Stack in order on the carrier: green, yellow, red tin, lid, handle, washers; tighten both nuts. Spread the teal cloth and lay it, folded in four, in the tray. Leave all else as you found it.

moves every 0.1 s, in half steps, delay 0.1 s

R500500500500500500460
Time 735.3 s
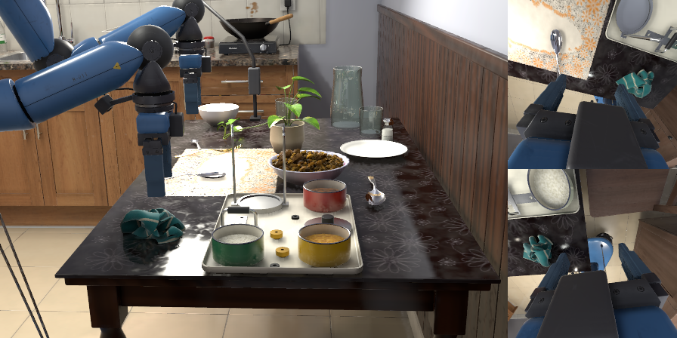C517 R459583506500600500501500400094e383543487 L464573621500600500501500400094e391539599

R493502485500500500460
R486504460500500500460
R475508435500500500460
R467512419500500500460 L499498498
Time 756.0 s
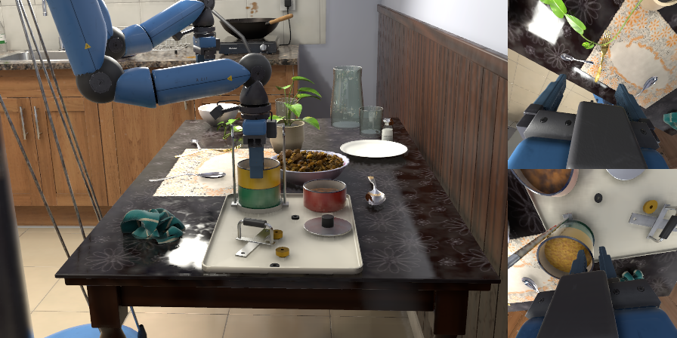C517 R501605585500600500492500400026e423545567 L464573730500600500532500405094e401539687

R501488502
R503466500
R515452493500512500500
R534446485500532500500
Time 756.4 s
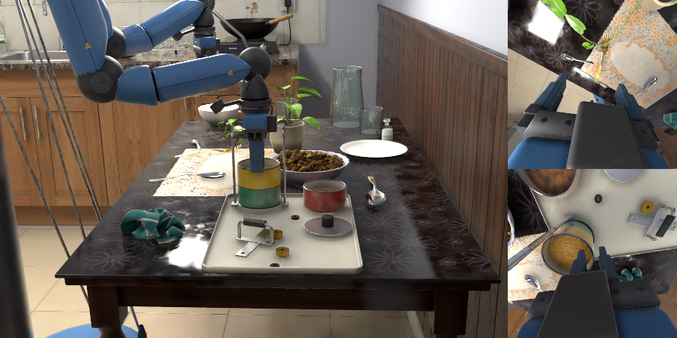C517 R501600585500600500491500400026e423545567 L464573730500600500531500405094e401539687

R553458483498548501500
R564482484498558501500
R566512492500558500500
R563540505500556500500
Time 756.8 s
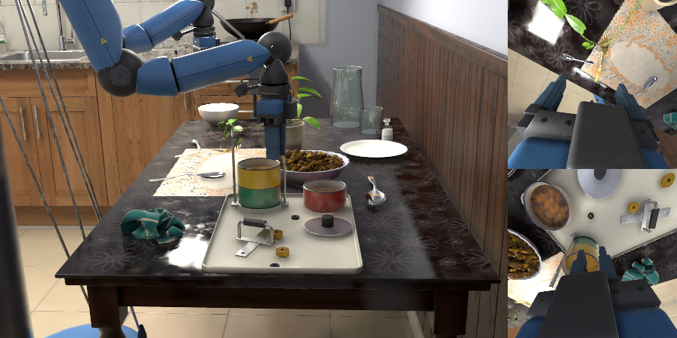C517 R511593582500600500460500408026e433542568 L464573730500600500532500405094e401539687

R558554517500554500500
R550552524500554500500
R540544524500548497500
R531534522500536497500
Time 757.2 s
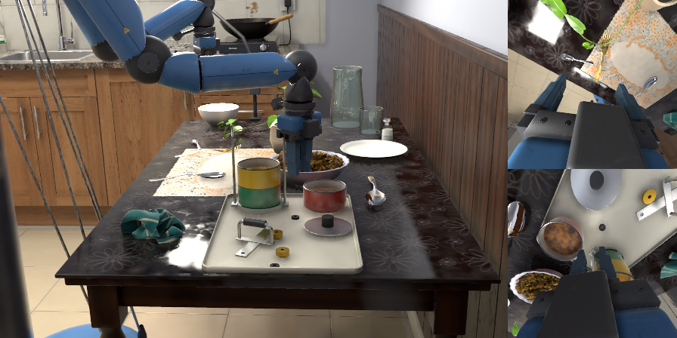C517 R525605585499600500423499437026e447536571 L464573730500600500532500405094e401539687

R519522513502524499500
R508508506
hold
hold
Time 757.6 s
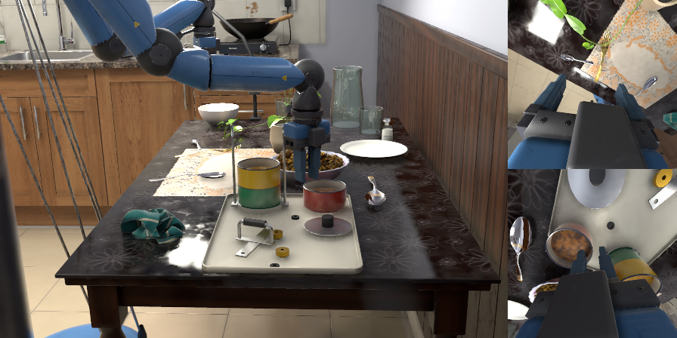C517 R529609587499600500414500449026e452533572 L464573730500600500531500405094e401539687

hold
R502520499499500498500
R503540497
R502542499
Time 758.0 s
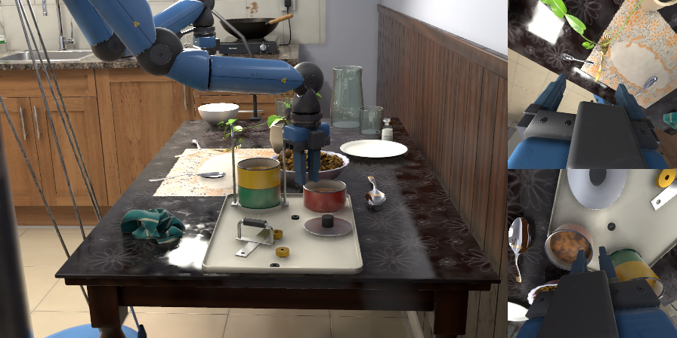C517 R529612587500600500414500449026e453533573 L464573730500600500532500405094e401539687

R502536499
R500520500
hold
hold
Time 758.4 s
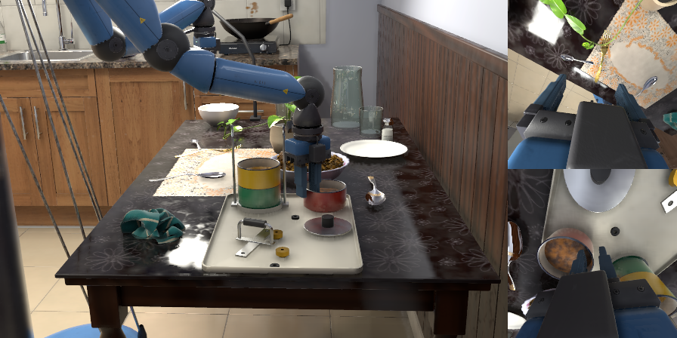C517 R529618587500600500414500449026e456531573 L464573730500600500531500405094e401539687

hold
R500500500500498500474
hold
hold
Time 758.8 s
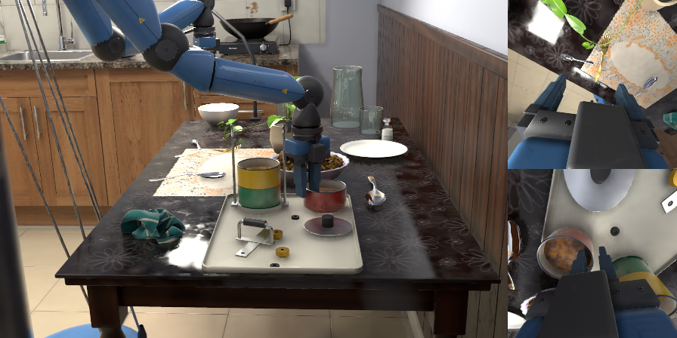C517 R529618587500600500415500448026e456531573 L464573730500600500531500405094e401539687

hold
hold
hold
hold
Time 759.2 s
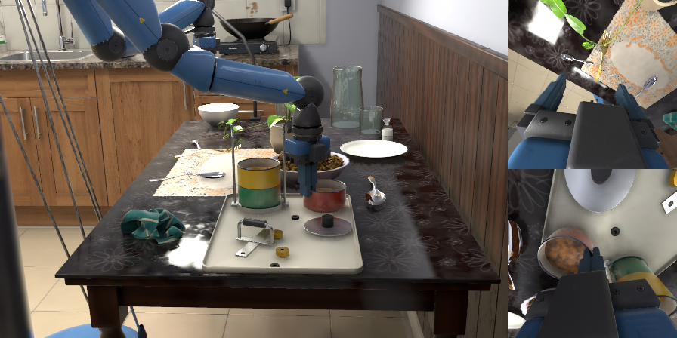C517 R529618587500600500415500448005e456531573 L464573730500600500531500405094e401539687

hold
R499494498
R498470494500498500500
R494440487499492498500
R482422468499478498500
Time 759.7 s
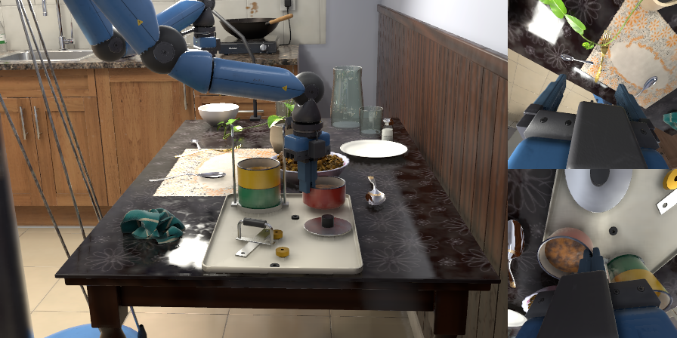C517 R529614586500600500415500447005e454532573 L464573730500600500531500405094e401539687

R468418448500464500500
R462420438501456502500
R457426437500454500500
R442436442500452500500
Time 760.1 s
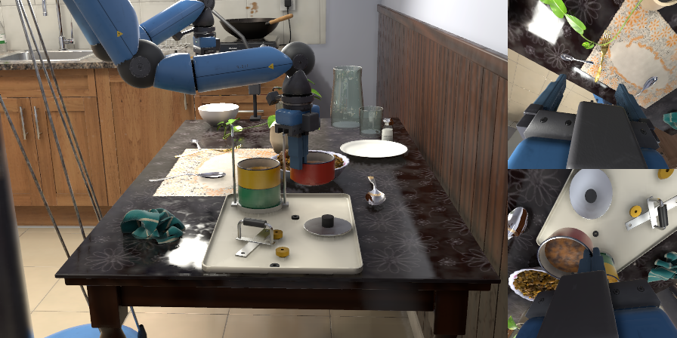C517 R522597575500600500433500425005e444538568 L464573730500600500532500405094e402539687

R430450449498450501500
R425468468498444501500
R427482487500440500500
R439492498500448500500
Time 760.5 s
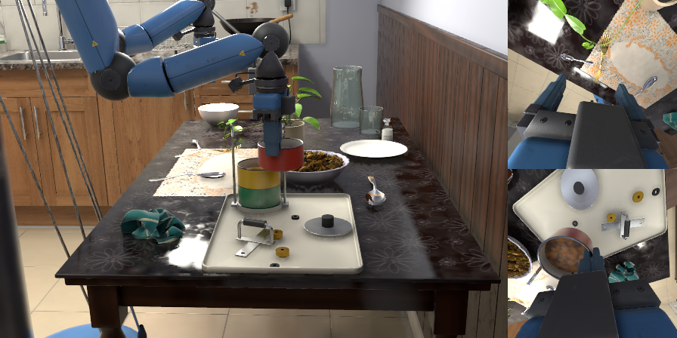C517 R507587566501600500468500405005e430543564 L464573730500600500531500405094e402539687

R452498501500460500500
R474500500501478502500
R493500501
R501498502500500500500
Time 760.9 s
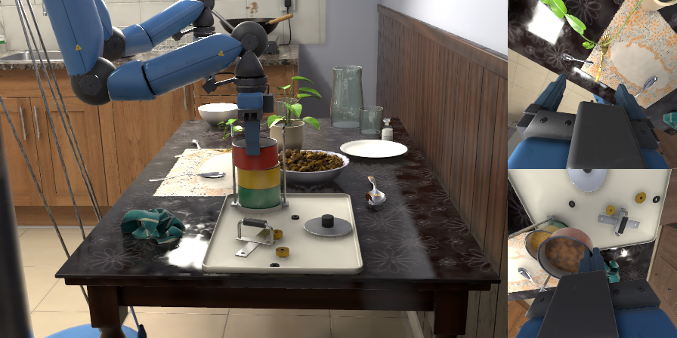C517 R499587566500600500492500400005e421545564 L464573730500600500532500405094e401539687

hold
R498498504
R500498526
R505498553
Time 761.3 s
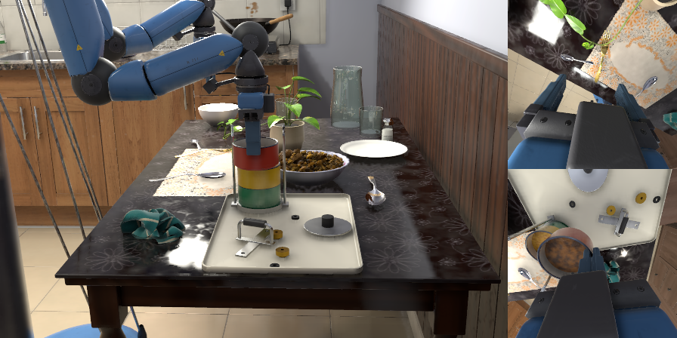C517 R499587567500600500491500400005e421545564 L464573730500600500531500405094e402539687

R507498569
R507500572
R506512557
R504524536503500500500
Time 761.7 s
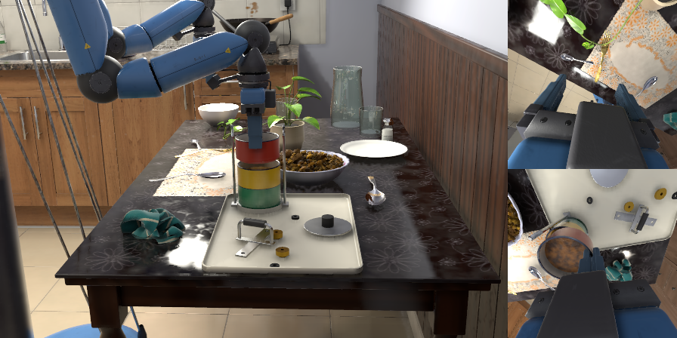C517 R501588582500600499492499400005e423545567 L464573730500600500532500405094e401539687

R500526516
R500522503
hold
hold
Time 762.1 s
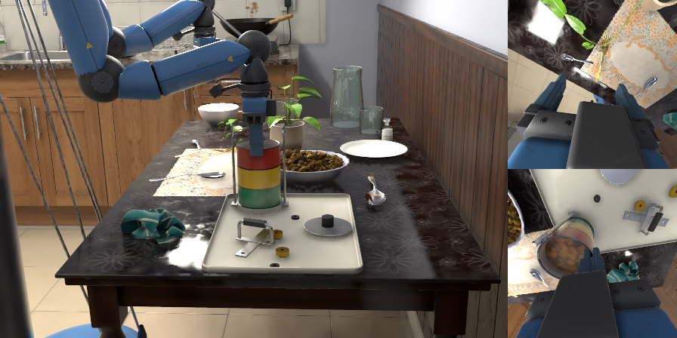C517 R501593585500600500491500400005e423545568 L464573730500600500531500405094e401539687

R498498501
hold
hold
hold
R499500498500500500539
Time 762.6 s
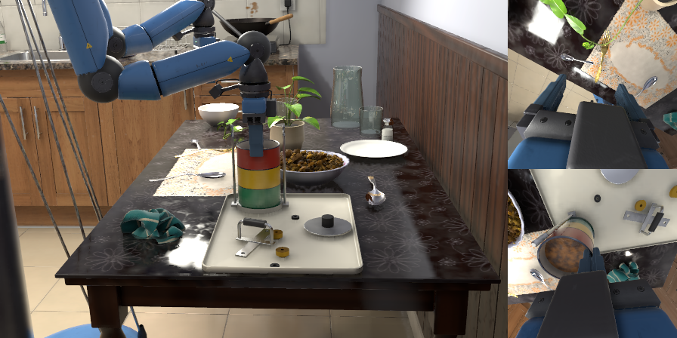C517 R501593585500600500491500400005e423545568 L464573730500600500532500405094e401539687

hold
R500500500
hold
hold
hold
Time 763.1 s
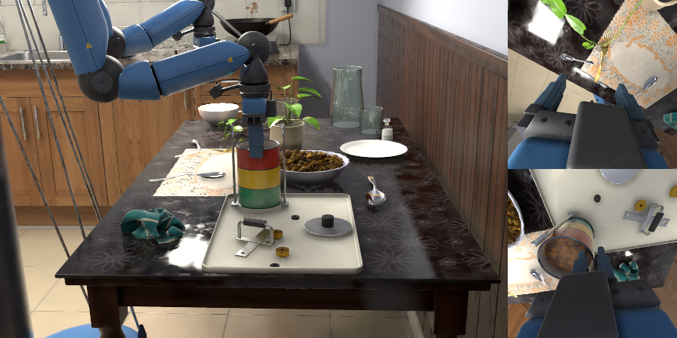C517 R501593585500600500491500400029e423545568 L464573730500600500531500405094e401539687

hold
hold
R502486496
R506462492
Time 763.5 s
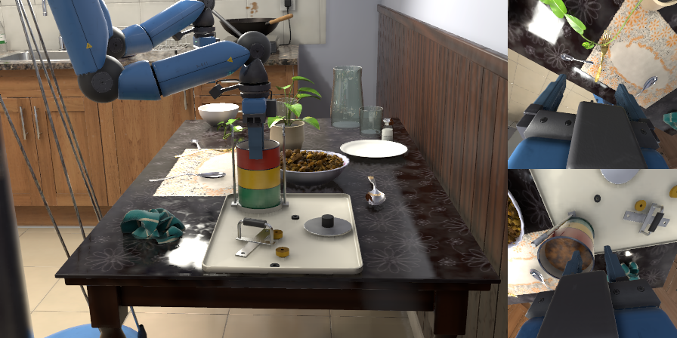C517 R501593585500600500492500400044e423545568 L464573730500600500531500405094e401539687

R524456478500502500500
R550472457500504500500
R568500444498508501500
R578528444498514501500
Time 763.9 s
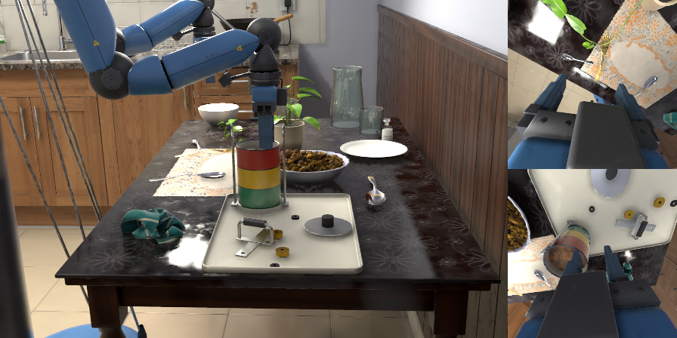C517 R508586578500600500489500401044e429544567 L464573730500600500531500405094e401539687

R576548448500516500500
R573558450500514500500
R569562451499510498500
R566562454
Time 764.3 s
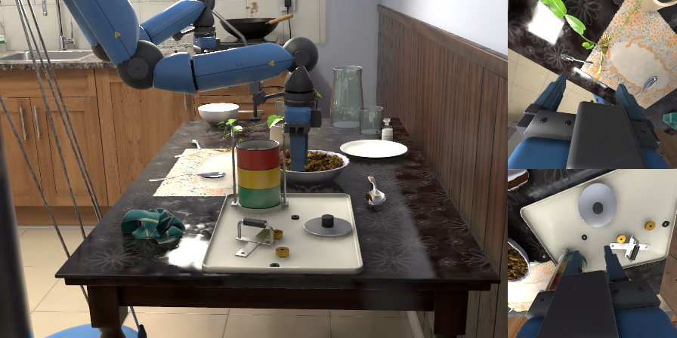C517 R525597567499600500479500402044e444538565 L464573730500600500531500405094e401539687

R558556460500504497500
R544544469
R528526480
R512510493
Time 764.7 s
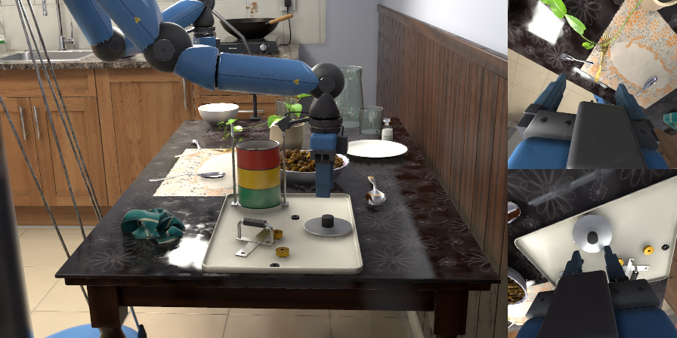C517 R536608559499600500476500403044e458530562 L464573730500600500531500405094e401539687

hold
hold
hold
hold
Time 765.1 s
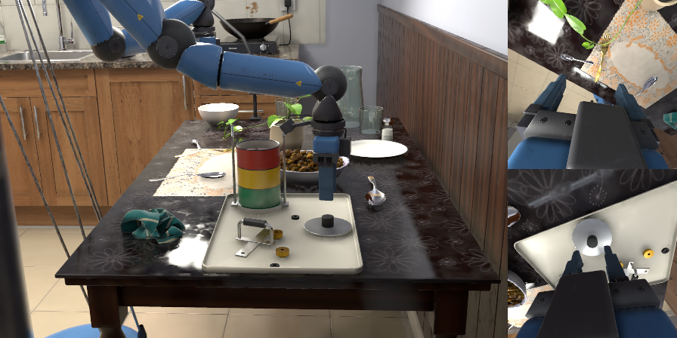C517 R537609558500600500476500403044e460528561 L464573730500600500531500405094e401539687

R500502500
R500510500e501508502 L500510500e500510500
R500522500e501522502 L500524500e500524500
R500528500e500532500 L500530500e500532500
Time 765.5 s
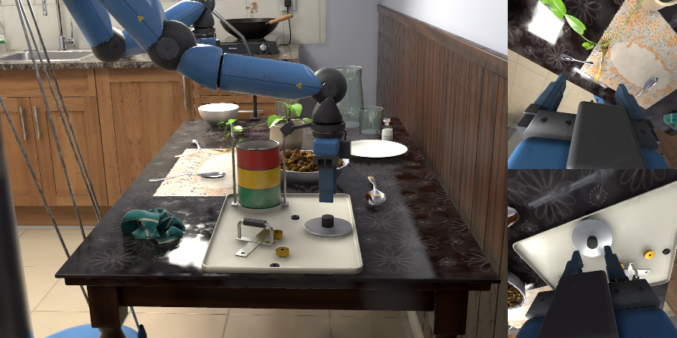C517 R537610558500600500476500403044e460529561 L464575730500600500531500405094e401540687

R500522500e500528500 L500522500e500526500
R500510500e500512500
Re501502502
hold
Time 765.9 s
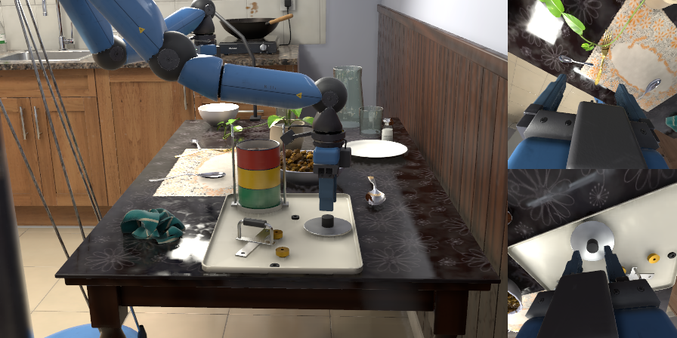C517 R537614558500600500476500403044e460534561 L464579730500600500531500405094e402545687

R497500500
hold
R500504500 L500502500
R500522500
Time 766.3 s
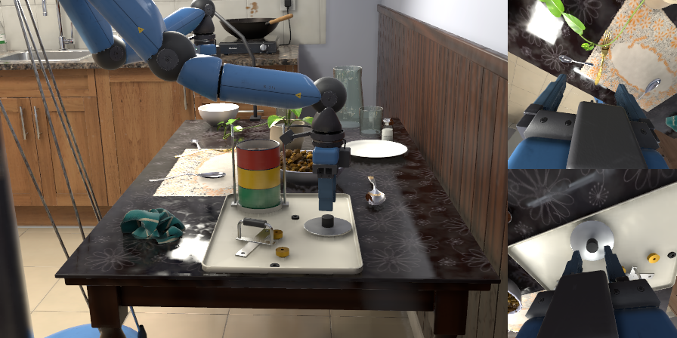C517 R537614558500600500476500403044e460534561 L464579730500600500531500405094e402545687

R498538501498502501500
R498542501
R500536500
R500520500
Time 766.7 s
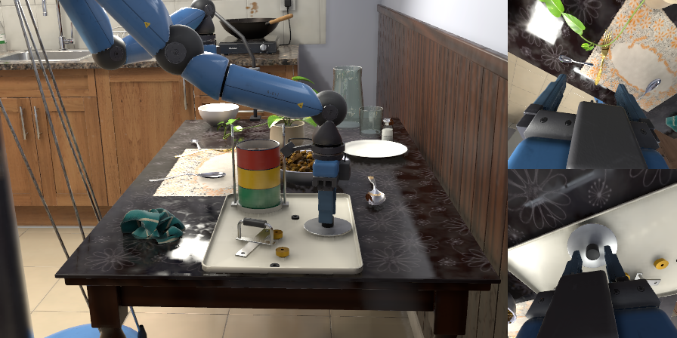C517 R537622559499600499476499403044e464531561 L464579730500600500531500405094e402545687

hold
hold
hold
R500500500500500500460
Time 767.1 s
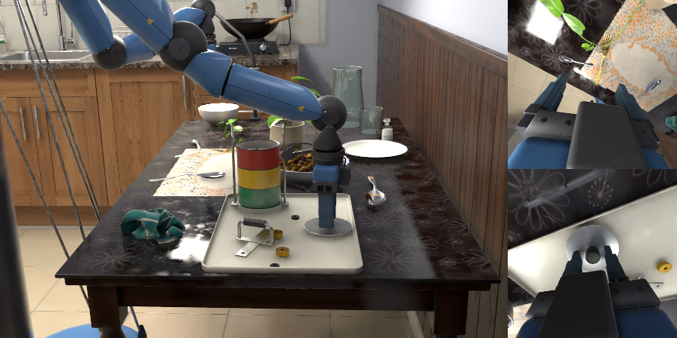C517 R537624559500600499476499403044e466529561 L464579730500600500531500405094e402545687

R500500500500500500460
R500500500500500500460
hold
hold
hold
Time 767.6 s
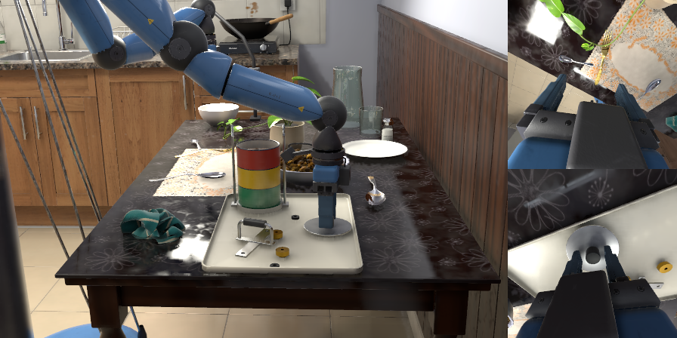C517 R537624559500600499476499403044e466529561 L464579730500600500531500405094e402545687

hold
R500498500500500500467
hold
hold
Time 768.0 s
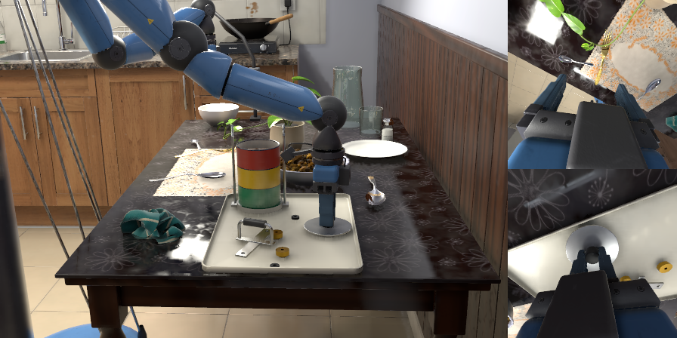C517 R537624559500600499476499403025e466529561 L464579730500600500532500405094e402545687

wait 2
L497498500
R499488498e499490498 L500488500e500490500
R499472498e499474498 L500472500e500472500
R500456500e496464498 L500456500e500460500
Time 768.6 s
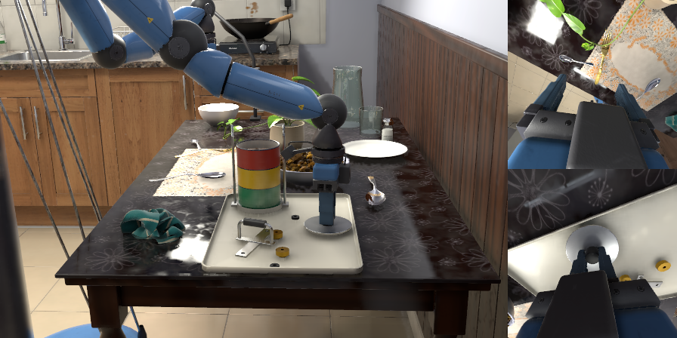C517 R537622559499600499476499403024e466529561 L464577730500600500532500405094e402544687

R498446501e492466499 L497448500e501458502
R497450500e492466499 L497450500e501458502
R500456500e499462498 L500458500e500460500
R500460500e502460499 L500462500e500460500
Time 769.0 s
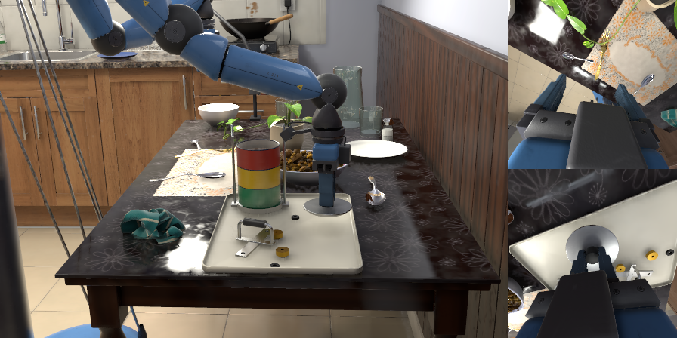C517 R537612559500600499476499403024e464521561 L464566730500600500531500405094e402535687

R500468500e507454499 L500470500e499460498
Re512462498 L500484500e496474498
hold
hold
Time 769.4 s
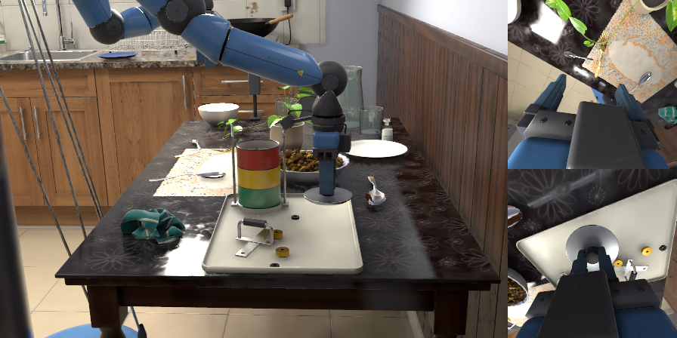C517 R537607559499600499476499403024e466512561 L464561730500600500532500405094e402527687

hold
hold
R485482507
R467466514
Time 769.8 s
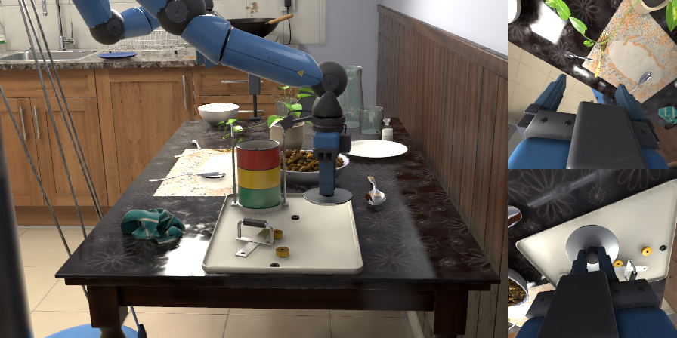C517 R537606559499600499476499403024e466512561 L464561730500600500532500405094e401527687

R454458520
R445446524
R433438529
R426434532503500500500
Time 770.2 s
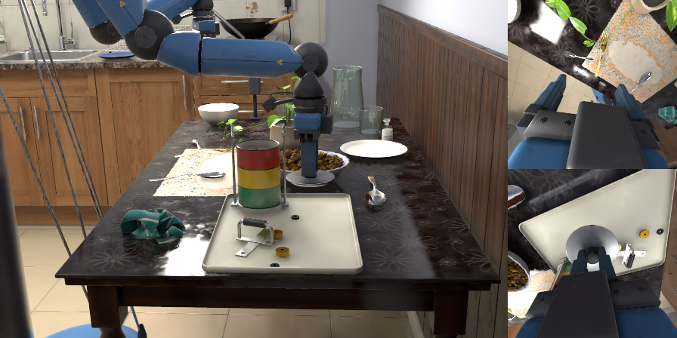C517 R526596563500600499476499403024e450523563 L464561730500600500532500405094e402527687

R422434538 L500500500
R419446546
R418460551
R430476547
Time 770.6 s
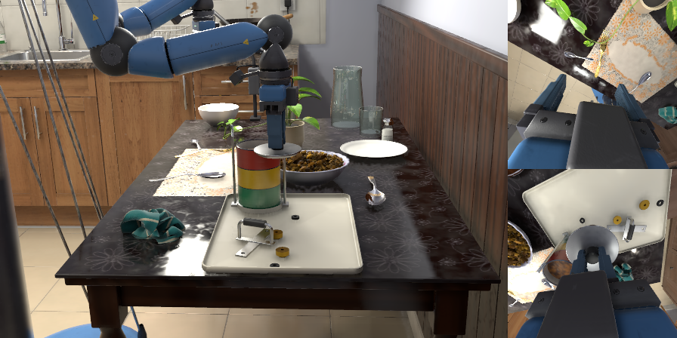C517 R509583572501600500476500403024e432531565 L464561730500600500532500405094e402527687

R448488537
R472496520
hold
hold
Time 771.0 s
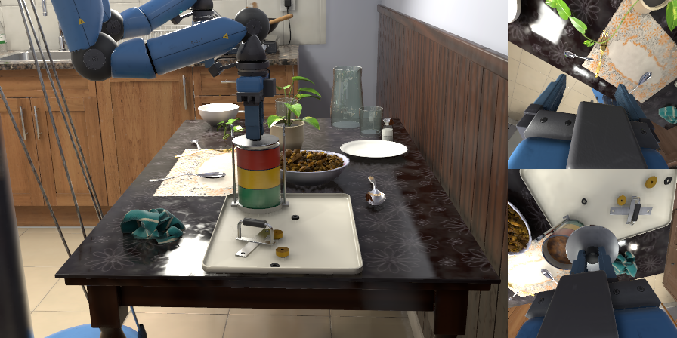C517 R500581578500600500476500403024e422534566 L464561730500600500531500405094e402527687

hold
R502500527
R503498557
R504498571
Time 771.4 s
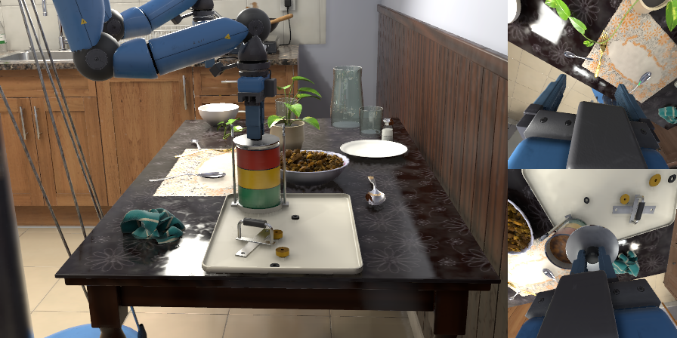C517 R500581582500600500476500403024e422533567 L464561730500600500531500405094e402527687

R505502573
R506516555500500500500
R504528533
R501528514
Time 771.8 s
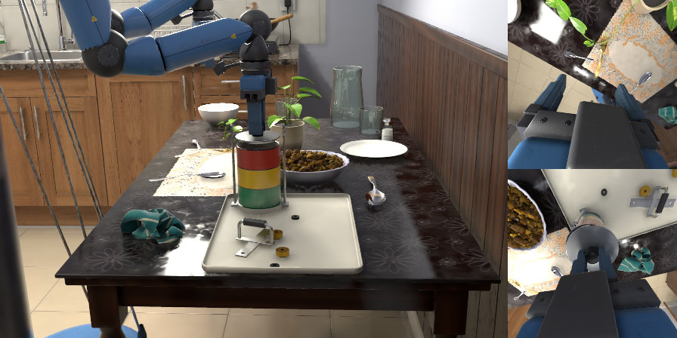C517 R502583596500600500476499403024e426532570 L464562731500600500532500405094e401527687

R500522503
R499512498
hold
hold
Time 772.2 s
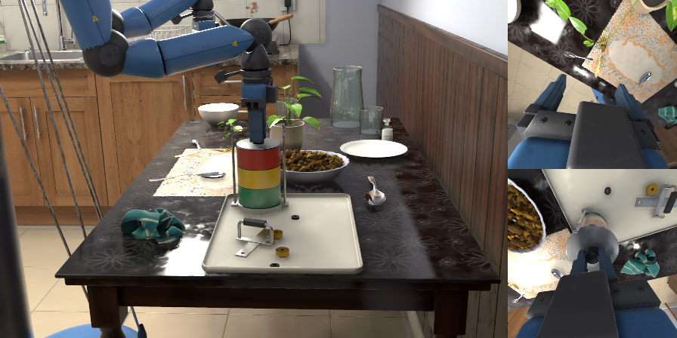C517 R502587597500600500476500403024e426532571 L464561730500600500531500405094e402527687

hold
R500500500500500500511
hold
hold
hold
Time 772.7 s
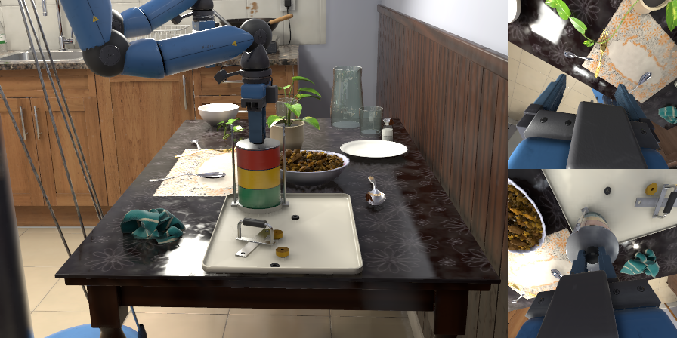C517 R502588597500600500476500403024e426532571 L464561730500600500531500405094e401527687

hold
hold
R500496500
R502472499500502500500
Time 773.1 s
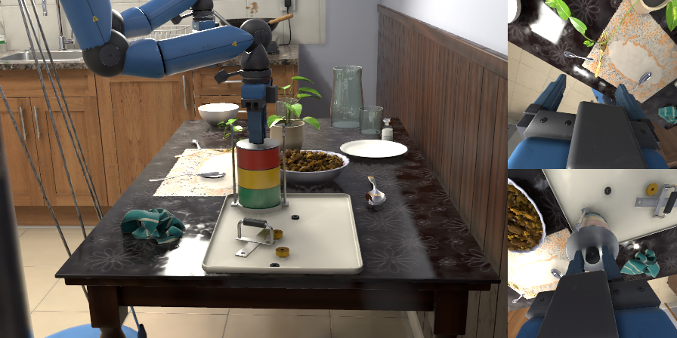C517 R502587597500600500476500403035e426532571 L464561730500600500532500405094e401527687

R502452493500506500500
R501462460500512500500
R498486424500516500500
R494510404500514500500
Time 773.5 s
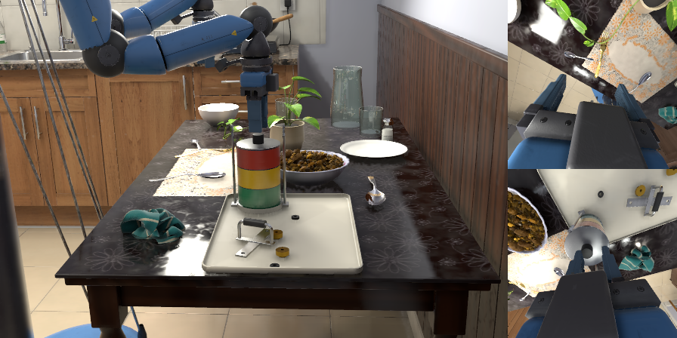C517 R502580591500600500470500405035e426532570 L464562730500600500531500405094e402527687

R492526398500510500500
R489542398500508500500
R490552405499506498500
R492562411497504500500
